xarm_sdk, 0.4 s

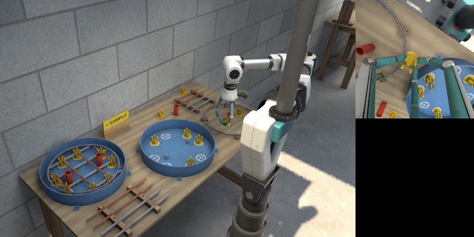R 349 -301 113, 0 0 -100, 3 100 0, 17, tips 0 -28 201, 8 4 199, -7 4 199. Base. Camera -311 902 1073, 51 -64 -57, -76 -65 4
arm.set_servo_cartesian([348.7, -300.7, 113.2, -179.8, 0.2, 178.1])
arm.set_gripper_position(84)
arm.move_thumb(0.0, -27.9, 200.6)
arm.move_index(7.7, 3.9, 198.8)
arm.move_middle(-7.5, 4.0, 199.3)
base.move(0.0, 0.0, 0.0)

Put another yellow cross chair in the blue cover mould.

arm.set_servo_cartesian([347.6, -188.8, 108.0, -180.2, -0.2, 178.1])
arm.set_gripper_position(14)
arm.move_thumb(0.0, -14.9, 197.6)
arm.move_index(4.9, -4.1, 196.7)
arm.move_middle(-4.9, -4.2, 197.6)
